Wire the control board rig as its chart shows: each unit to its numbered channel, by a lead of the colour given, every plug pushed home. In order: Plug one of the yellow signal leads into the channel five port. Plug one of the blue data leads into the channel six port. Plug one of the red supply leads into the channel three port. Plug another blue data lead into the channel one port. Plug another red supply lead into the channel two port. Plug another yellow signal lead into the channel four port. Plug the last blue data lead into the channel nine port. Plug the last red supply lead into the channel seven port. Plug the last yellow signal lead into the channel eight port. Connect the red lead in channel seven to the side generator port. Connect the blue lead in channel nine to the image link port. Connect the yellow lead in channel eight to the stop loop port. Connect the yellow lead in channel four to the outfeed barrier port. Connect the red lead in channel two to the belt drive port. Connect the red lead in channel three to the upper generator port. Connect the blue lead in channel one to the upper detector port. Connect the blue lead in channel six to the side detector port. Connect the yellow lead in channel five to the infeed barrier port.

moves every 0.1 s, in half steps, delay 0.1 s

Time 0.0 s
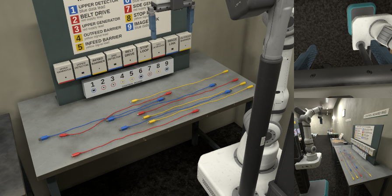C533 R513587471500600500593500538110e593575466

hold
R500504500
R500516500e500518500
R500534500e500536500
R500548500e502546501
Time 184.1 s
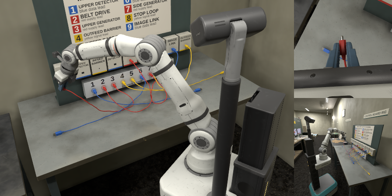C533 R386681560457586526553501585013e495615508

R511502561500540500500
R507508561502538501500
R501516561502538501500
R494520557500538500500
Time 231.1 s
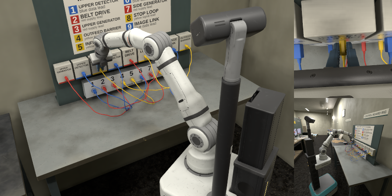C533 R422688617476587544588500547013e502620529

hold
R501498498500500500511
hold
hold
hold
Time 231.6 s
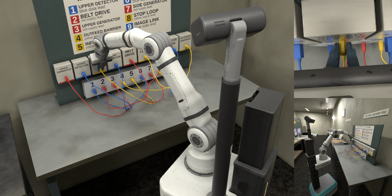C533 R422688617476587544588500547017e502620529

hold
hold
R504490495
R509474486
R516460470
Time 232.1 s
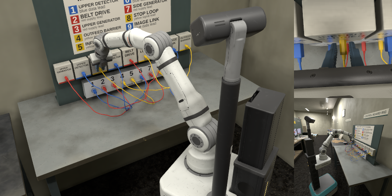C533 R422688617476587544588500547024e502619528

R524454453
R532452437
R540452425502500501500
R552456420506500502500
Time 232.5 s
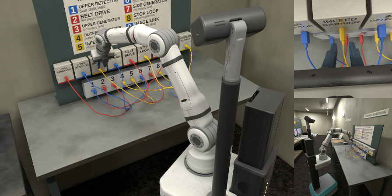C533 R427679608476586544588500547024e509612521

R565460425508500503500
R577462435507500504500
R584464446507500504500
R591466455508500503500
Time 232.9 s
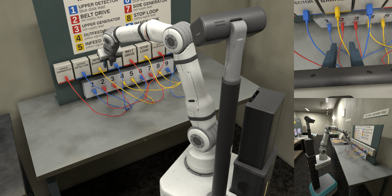C533 R440670593474583549588500547024e524603505

R595468462508500503500
R597470467507502504500
R601470470505502504500
R600470472506500502500
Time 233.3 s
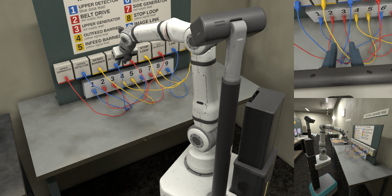C533 R459664585471580553588501547024e541598490

R597470473508500503500
R589474475508500503500
R579476478506502502500
R565482484504502501500
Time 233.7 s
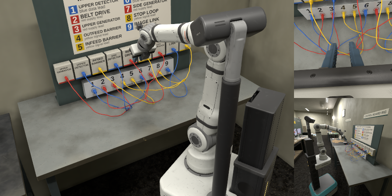C533 R479658579469576557588501547024e555599475

R549486487
R530492491502500501500
R514496496
hold
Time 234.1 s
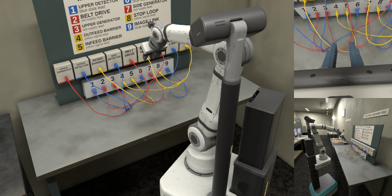C533 R490655576469574559589500546024e560601465

hold
hold
hold
hold
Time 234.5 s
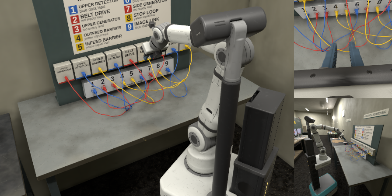C533 R490655576469574559589500546024e560601465

hold
hold
hold
hold
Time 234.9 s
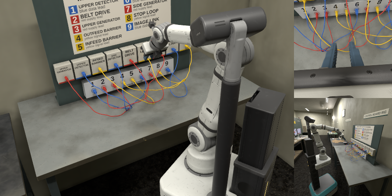C533 R490655576469574559589500546024e560601465

done
